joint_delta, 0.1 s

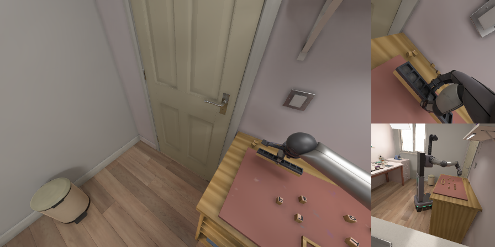R joints 124 86 57 109 -120 -77 68, 466 -406 959, -6 0 -100, 74 -67 -5, 27, tips 13 20 104, 20 59 105, 6 59 105, -8 36 47. Torso joints 758. Base. Head 0 40. Camera 135 -3 1441, 77 0 -64, 0 -100 0

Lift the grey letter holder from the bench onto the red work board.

R516582510597492526412485t502517495i499491498m500492497r500499500 B500500500 E500500
